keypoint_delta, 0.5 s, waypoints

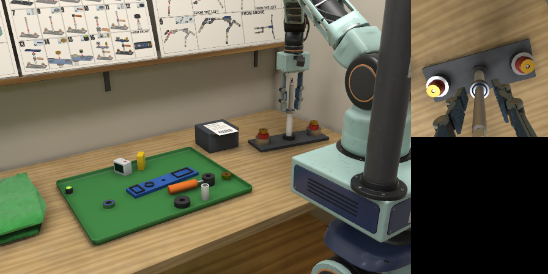R 289 424 1384, 0 100 0, 93 0 36, 44. Base. Camera 568, -1 36 93, 100 2 0

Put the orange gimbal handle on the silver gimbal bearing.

R494378492499501502501501497
